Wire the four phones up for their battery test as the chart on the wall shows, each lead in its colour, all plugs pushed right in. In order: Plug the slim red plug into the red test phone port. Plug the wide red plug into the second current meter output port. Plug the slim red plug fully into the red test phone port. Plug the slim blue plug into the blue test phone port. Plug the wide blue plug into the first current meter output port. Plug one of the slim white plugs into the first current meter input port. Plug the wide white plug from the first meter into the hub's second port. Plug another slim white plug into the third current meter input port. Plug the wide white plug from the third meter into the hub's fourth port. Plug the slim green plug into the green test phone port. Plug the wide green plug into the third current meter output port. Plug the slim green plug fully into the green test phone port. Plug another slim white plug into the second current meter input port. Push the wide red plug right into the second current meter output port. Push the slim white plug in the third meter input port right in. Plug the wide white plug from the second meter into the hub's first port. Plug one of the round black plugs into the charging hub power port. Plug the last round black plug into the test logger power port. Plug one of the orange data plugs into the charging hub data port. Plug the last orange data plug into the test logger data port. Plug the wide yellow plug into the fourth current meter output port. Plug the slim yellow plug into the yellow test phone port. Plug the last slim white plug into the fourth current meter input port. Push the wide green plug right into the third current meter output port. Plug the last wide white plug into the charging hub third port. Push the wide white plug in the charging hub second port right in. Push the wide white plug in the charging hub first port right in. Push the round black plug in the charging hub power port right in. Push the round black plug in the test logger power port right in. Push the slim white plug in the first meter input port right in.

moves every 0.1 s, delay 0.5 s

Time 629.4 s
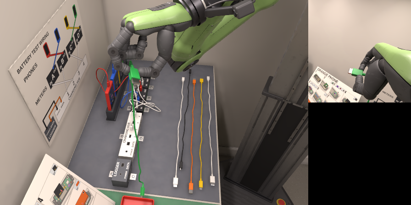C547 R488572335464583458411455487003t518534606i519559609m506544563r490542556e516605398

hold
hold
hold
hold
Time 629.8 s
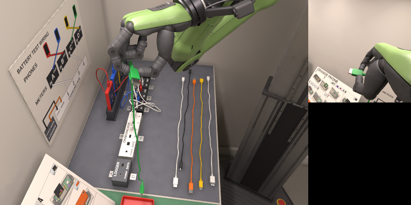C547 R488572335464583458411455487003t518534606i519559609m506544563r490542556e516605398

hold
hold
hold
hold
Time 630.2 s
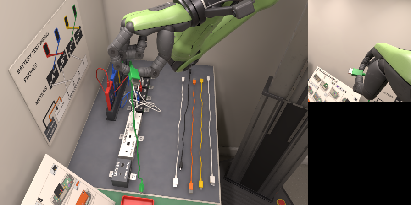C547 R488572335464583458411455487003t518534606i519559609m506544563r490542556e516605398

hold
hold
hold
hold
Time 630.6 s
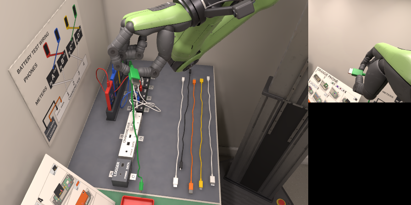C547 R488572335464583458411455487003t518534606i519559609m506544563r490542556e516605398

hold
hold
hold
hold
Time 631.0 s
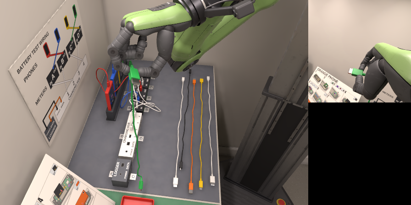C547 R488572335464583458411455487003t518534606i519559609m506544563r490542556e516605398

hold
hold
hold
hold
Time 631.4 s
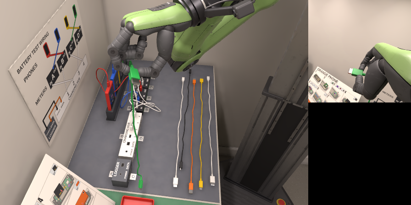C547 R488572335464583458411455487003t518534606i519559609m506544563r490542556e516605398

hold
hold
hold
hold
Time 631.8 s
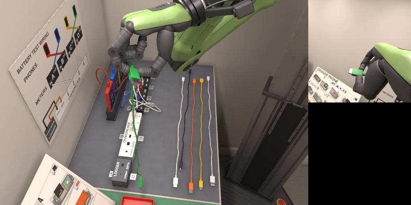C547 R488572335464583458411455487003t518534606i519559609m506544563r490542556e516605398

hold
hold
R501504500503499500500
R501509501506498501500
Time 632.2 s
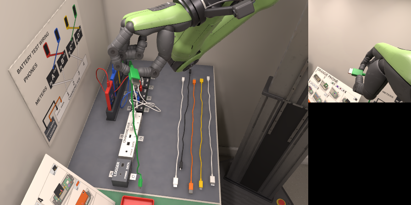C547 R488572335464583458411455487003t518534606i519559609m506544563r490542556e516605398

R502514503509497501500
R503518504511495502500
R504519504513494502500
R504519505513495501500
R504519505513495501500
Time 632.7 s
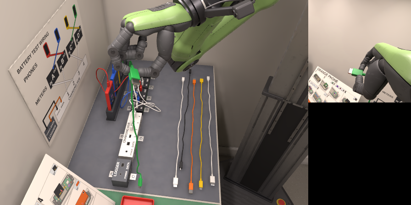C547 R488573335464584459412455486003t518534606i519559609m506544563r490542556e517605398

R504520505513494501500
R504519506513494501500
R504519506512494501500
R504518506512494501500
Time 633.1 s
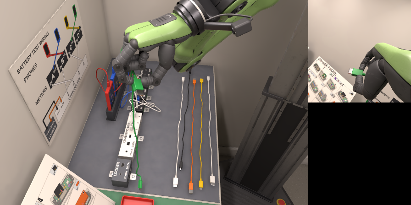C547 R489580337464589470414456473003t518534606i519559609m506544563r490542556e519608401

R504518507513494501500
R505518507513493501500
R505517507512493501500
R504513506509495501500
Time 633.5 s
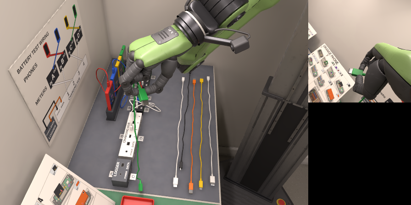C547 R491589340465592485417462459003t518534606i519559609m506544563r490542556e522611404

R503508504506497500500
R501504501
hold
hold
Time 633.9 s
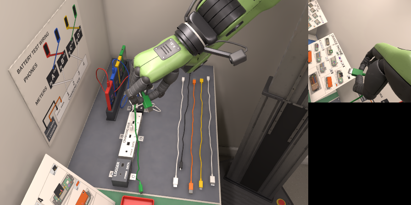C547 R492597343464593499423470444003t518534606i519559609m506544563r490542556e525613407

R501500500
hold
B500500496
B500500486
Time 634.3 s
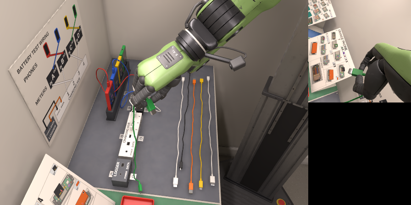C547 R494601345464593506426475438003t518534606i519559609m506544563r490542556e526614409

B500500471
R500500501 B500500456
R499500502 B500500444
R500499502 B500500435
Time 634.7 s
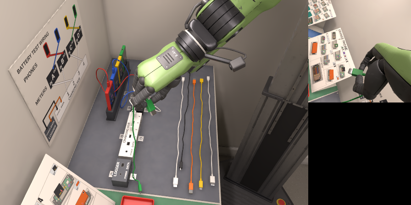C547 R494601345464593506426475438003t518534606i519559609m506544563r490542556e526614409

B500500429
B500500426
R500500500 B500500426
R500500501 B500500429
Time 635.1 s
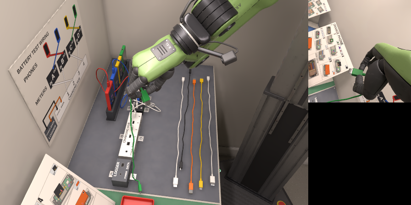C547 R490601355464593509421475444003t518534606i519559609m506544563r490542556e527614416

B500500435
B500500444
B500500456
R500500498 B500500470
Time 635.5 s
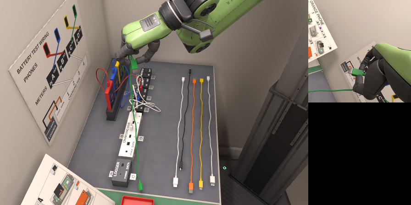C547 R483601384467593516411475461003t518534606i519559609m506544563r490542556e532614436

B500500484
R500499498
hold
hold
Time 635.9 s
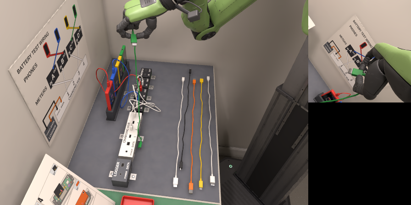C547 R483601412470593522406475479003t518534606i519559609m506544563r490542556e541614453

R500500500
hold
hold
hold
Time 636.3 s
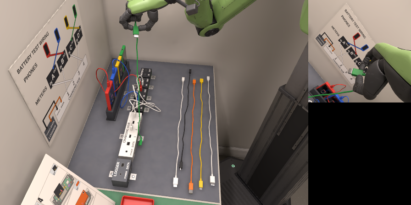C547 R484601420472593523404475485003t518534606i519559609m506544563r490542556e544614458

hold
R500498495499498501500
R501497490497497502500
R501495484495497502500
R501494480493497502500
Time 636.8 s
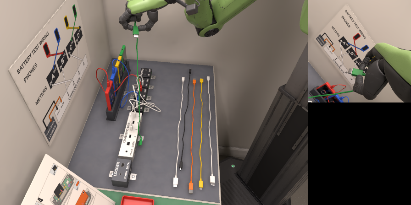C547 R484601419472593523404475484003t518534606i519559609m506544563r490542556e544614457

R501493477492497502500
R501493477491498501500
R502493478490499500500
R502493478490499500500
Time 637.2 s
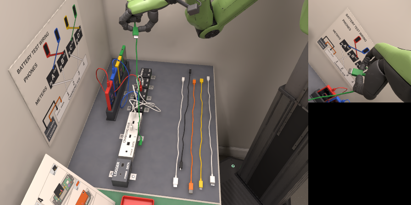C547 R484600417469593520405473483003t518534606i519559609m506544563r490542556e544615456

R502492478490498500500
R502492478490499500500
R503492478490499500500
R504492479490499500500
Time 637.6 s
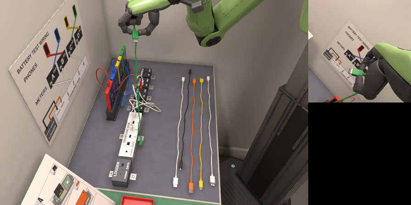C547 R484597407467594507407469483003t518534606i519559609m506544563r490542556e544618447

R504491479490499500500
R504491479490498499500
R505491479491498499500
R505491479491498499500
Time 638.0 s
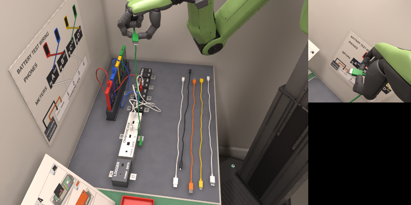C547 R485594397467594493407467486003t518534606i519559609m506544563r490542556e544619437

R505491480491498499500
R506490480491498499500
R506489480492497499500
R507489480492497499500
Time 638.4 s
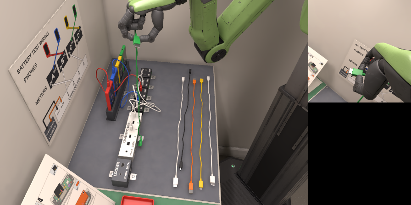C547 R486590388468592478407465489003t518534606i519559609m506544563r490542556e544620428

R507489481492497499500
R507487482493497499500
R507487482493497499500
R508487482493497499500
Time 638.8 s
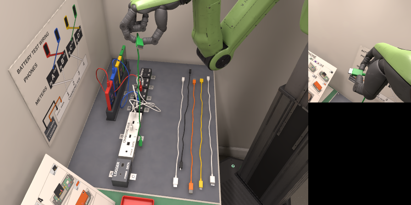C547 R489586378470589466407465491003t518534606i519559609m506544563r490542556e545620418

R508486483494496499500
R508486484494497499500
R506489488495498499500
R505493492497498499500
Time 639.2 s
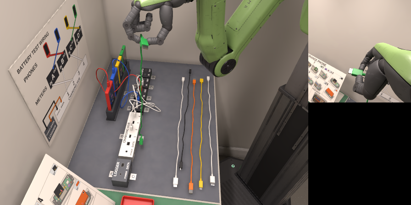C547 R492581370473585455407466491003t518534606i519559609m506544563r490542556e546618409

R503496496
hold
hold
hold
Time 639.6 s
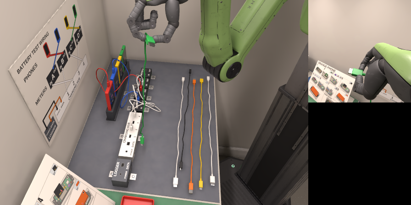C547 R495575363477581446406466490003t518534606i519559609m506544563r490542556e547615400

hold
R500504500e500505500
R500512500e500513500
R500520500e501520501
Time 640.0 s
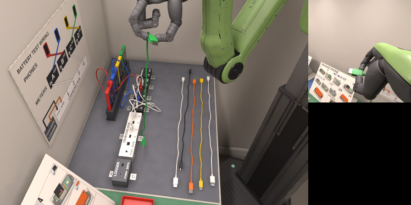C547 R496573361478580445406467489003t518534606i519559609m506544563r490542556e547614397

R499522500e502523501
R499520500e501521500
R500514500e497516499
hold
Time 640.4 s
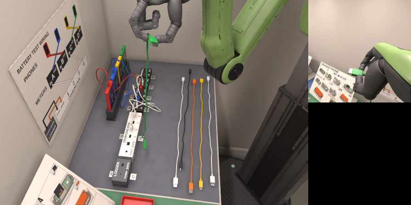C547 R496575361478580445406467489003t518534606i519559609m506544563r490542556e547615397

hold
hold
R501501500500500500500
hold
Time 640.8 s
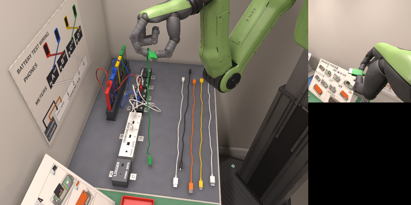C547 R496584361478580445406467489003t518534606i519559609m506544563r490542556e548623397

R500500500
hold
hold
R498503500499501502500
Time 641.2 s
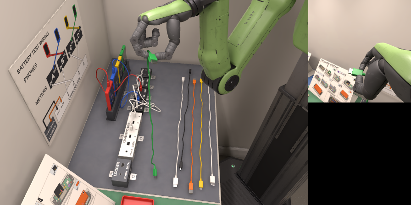C547 R496584361478580445406467489003t518534606i519559609m506544563r490542556e547625397

R496507500497501504500
R494511500496502507500
R494513501495502509500
R495514503495503509500
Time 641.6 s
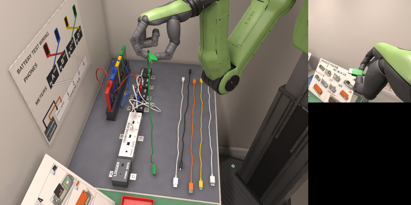C547 R496584361478580444406467489003t518534606i519559609m506544563r490542556e547625397

R496513504495503509500
R497513506495503510500
R498514508496503511500
R501514510498502511500
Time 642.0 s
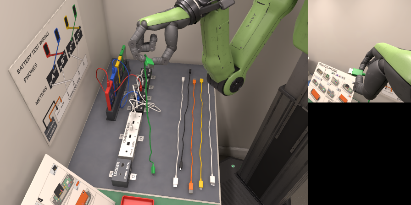C547 R493588361471576442409459493003t518534606i519559609m506544563r490542556e552629400

R503514511499502511500
R504515513500502512500
R506516515501501512500
R508517516503500512500
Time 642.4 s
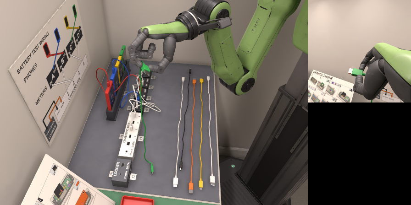C547 R491593363458567438415447499003t518534606i519559609m506544563r490542556e565637408

R508518516505499512500
R508521516507498513500
R508524515509497513500
R507527515511496513500
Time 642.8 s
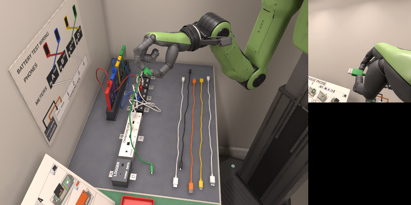C547 R492599368446558439426433502003t518534606i519559609m506544563r490542556e578642420

R506528514512495513500
R505530515513494513500
R504531515513493512500
R503531516512493512500
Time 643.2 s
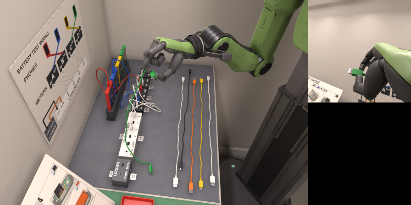C547 R495607375437552443439421494003t518534606i519559609m506544563r490542556e589642437

R503531517511493512500
R504531519511493512500
R504530520509493512500
R504529521507494511500
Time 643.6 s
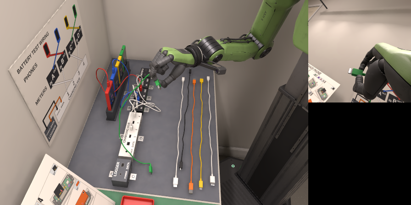C547 R498619382432550447457414475003t518534606i519559609m506544563r490542556e594638457

R504527522506494511500
R504525523505495511500
R504524524504496511500
R505523525504497511500
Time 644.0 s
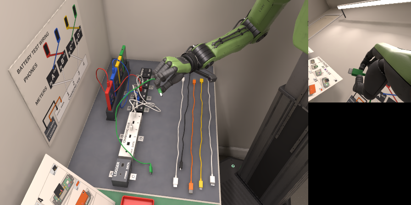C547 R499633390428546447476413457003t518534606i519559609m506544563r490542556e593631473

R505521526503497511500
R504519528502497512500
R504517529502498513500
R504515530503499514500
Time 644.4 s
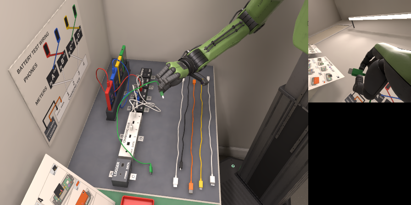C547 R501644399426538445495415448003t518534606i519559609m506544563r490542556e592626481

R504513533503499514500
R504510536504498515500
R504507539505499516500
R503505543507499516500
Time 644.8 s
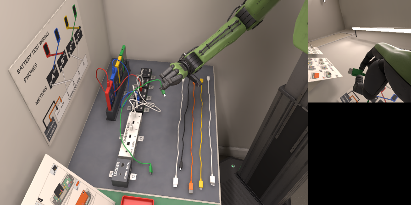C547 R503652411423527443512417445003t518534606i519559609m506544563r490542556e590623484

R503504546509499515500
R503505548511500513500
R501508547512502510500
R498515542514506506500
